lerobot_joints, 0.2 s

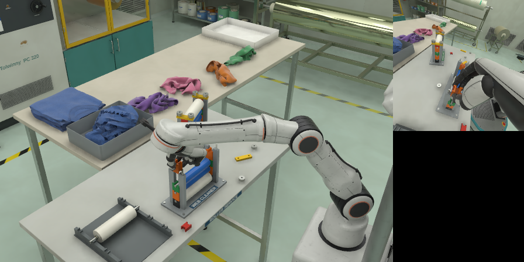R joints -40 31 59 -91 137 89, 623 250 211, 33 -8 -94, -19 -98 1, 17, tips 21 46 176, 34 84 178, 9 85 178, -15 61 79, -31 60 72. Torso joints 387. Base. Camera -46 1205 1103, 44 -71 -54, -85 -53 0
{"j1.pos": -39.9, "j2.pos": 31.4, "j3.pos": 58.6, "j4.pos": -90.9, "j5.pos": 137.4, "j6.pos": 89.2, "grip.pos": 13, "thumb_x.pos": 21.1, "thumb_y.pos": 45.8, "thumb_z.pos": 176.1, "index_x.pos": 34.2, "index_y.pos": 83.8, "index_z.pos": 178.0, "middle_x.pos": 8.5, "middle_y.pos": 85.4, "middle_z.pos": 177.7, "ring_x.pos": -14.7, "ring_y.pos": 61.0, "ring_z.pos": 79.3, "little_x.pos": -31.1, "little_y.pos": 59.5, "little_z.pos": 72.4, "t1.pos": 387.5, "forward.pos": 0.0, "left.pos": 0.0, "turn_left.pos": 0.0}

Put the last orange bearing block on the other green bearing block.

{"j1.pos": -39.9, "j2.pos": 31.3, "j3.pos": 60.2, "j4.pos": -89.1, "j5.pos": 135.2, "j6.pos": 91.7, "grip.pos": 2, "thumb_x.pos": 24.1, "thumb_y.pos": 68.6, "thumb_z.pos": 168.4, "index_x.pos": 31.8, "index_y.pos": 71.2, "index_z.pos": 173.7, "middle_x.pos": 8.0, "middle_y.pos": 74.8, "middle_z.pos": 173.4, "ring_x.pos": -15.0, "ring_y.pos": 61.5, "ring_z.pos": 78.8, "little_x.pos": -30.4, "little_y.pos": 59.4, "little_z.pos": 72.5, "t1.pos": 387.5, "forward.pos": 0.2, "left.pos": 0.1, "turn_left.pos": 0.0}
